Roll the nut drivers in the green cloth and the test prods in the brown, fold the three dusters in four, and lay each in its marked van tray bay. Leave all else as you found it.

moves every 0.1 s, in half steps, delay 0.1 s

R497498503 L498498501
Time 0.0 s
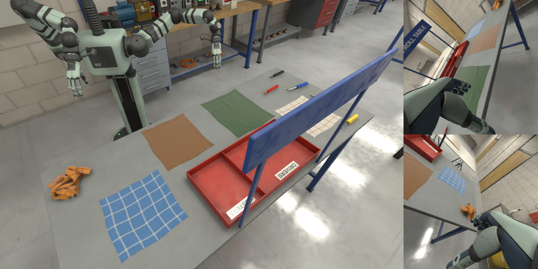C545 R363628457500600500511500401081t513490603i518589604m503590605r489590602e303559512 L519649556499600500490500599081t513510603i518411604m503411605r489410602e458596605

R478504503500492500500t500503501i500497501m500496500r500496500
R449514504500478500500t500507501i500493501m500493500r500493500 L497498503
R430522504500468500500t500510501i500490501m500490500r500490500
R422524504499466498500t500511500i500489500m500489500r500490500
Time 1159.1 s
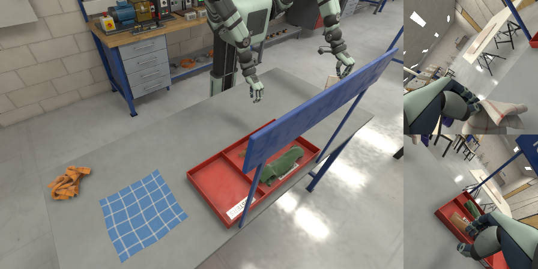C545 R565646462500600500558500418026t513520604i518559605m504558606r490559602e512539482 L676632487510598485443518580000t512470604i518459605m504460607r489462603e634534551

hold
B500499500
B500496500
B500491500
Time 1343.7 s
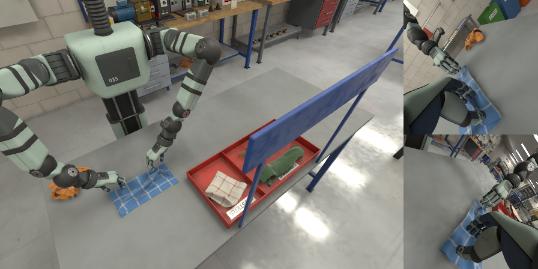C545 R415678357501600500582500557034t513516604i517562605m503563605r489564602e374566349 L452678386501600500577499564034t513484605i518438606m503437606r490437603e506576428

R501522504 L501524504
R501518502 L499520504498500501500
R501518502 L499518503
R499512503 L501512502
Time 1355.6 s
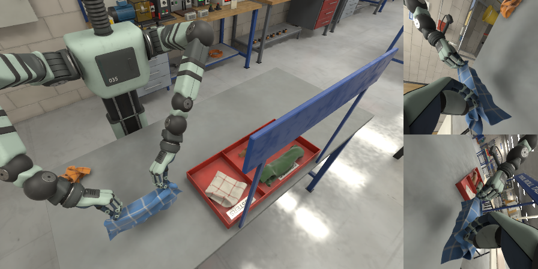C545 R433648318517594472591496541000t513541603i518554605m503553606r489549603e370553353 L471649345519594473568508573000t513461604i517448605m503449605r489455603e499560426

R501498497
hold
hold
hold
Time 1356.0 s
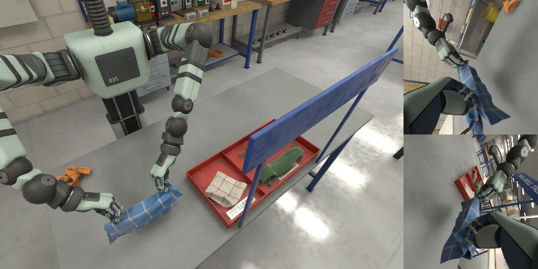C545 R434648316518594471591495542000t513541603i518554605m503553606r489549603e370553353 L471649343519594472568508573000t513461604i517448605m503449605r489455603e499561426

hold
hold
R499498504
hold
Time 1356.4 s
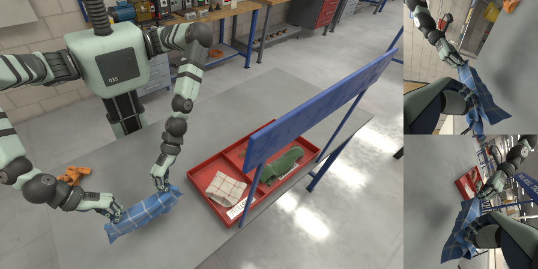C545 R434648316518594471591495542000t513541603i518554605m503553606r489549603e370553353 L471648343519594472567508573000t513461604i517448605m503449605r489455603e499561426

hold
hold
hold
hold
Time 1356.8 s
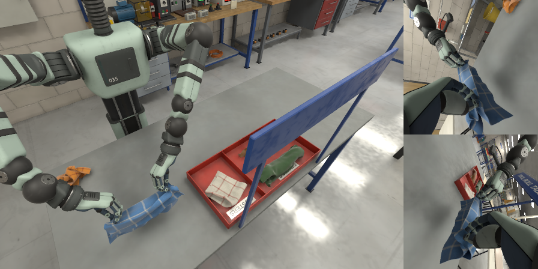C545 R434648316518594471591495541000t513541603i518554605m503553606r489549603e370553353 L471648343519594472567508573000t513461604i517448605m503449605r489455603e499561426

hold
hold
hold
hold
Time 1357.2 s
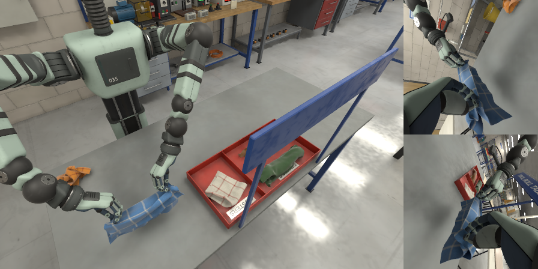C545 R434648316518594471591495541000t513541603i518554605m503553606r489549603e370553353 L471648343519594472567508573000t513461604i517448605m503449605r489455603e499561426

hold
hold
hold
R501510502 L499508504501500502500
